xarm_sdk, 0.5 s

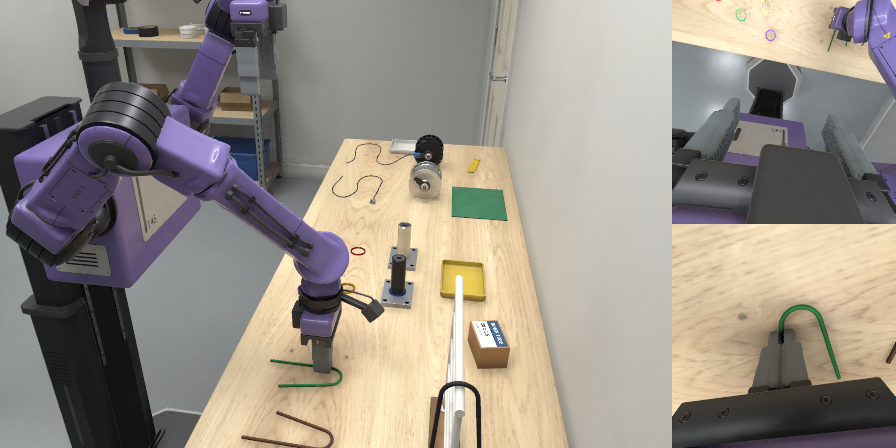R 482 -202 12, 0 0 -100, -1 -100 0, 4. L 355 -45 449, 0 0 -100, 0 -100 0, 94. Camera 641 -932 670, -16 87 -47, 98 18 -1
right.set_servo_cartesian([482.1, -202.2, 12.0, 179.9, 0.0, -0.7])
right.set_gripper_position(38)
left.set_servo_cartesian([355.2, -45.3, 448.7, 179.9, 0.0, 0.0])
left.set_gripper_position(850)

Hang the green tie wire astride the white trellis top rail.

right.set_servo_cartesian([487.5, -211.4, 51.0, 179.8, -5.4, -0.7])
right.set_gripper_position(0)
left.set_servo_cartesian([355.6, -45.8, 448.7, 179.9, 0.0, 0.0])
